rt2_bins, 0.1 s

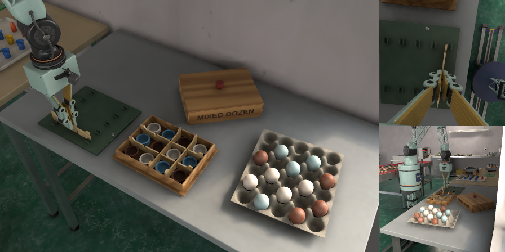R 624 -228 39, 0 0 -100, -100 4 0, 3. Base. Camera 128 -983 876, 59 36 -72, 53 -85 1

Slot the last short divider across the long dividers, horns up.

0 128 128 137 128 128 128 255 128 128 128
